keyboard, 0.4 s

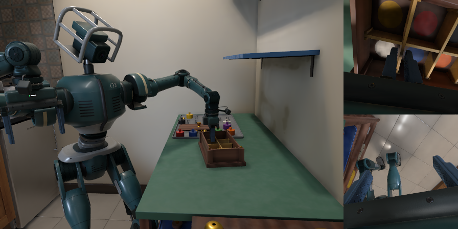R -370 173 610, 0 100 0, -80 0 -61, 110. L 185 386 1125, 1 100 0, 1 0 -100, 14. Base. Camera 443, -1 22 98, 100 5 0

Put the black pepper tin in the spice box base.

L> d14 r41 w31 q7 j2 z3
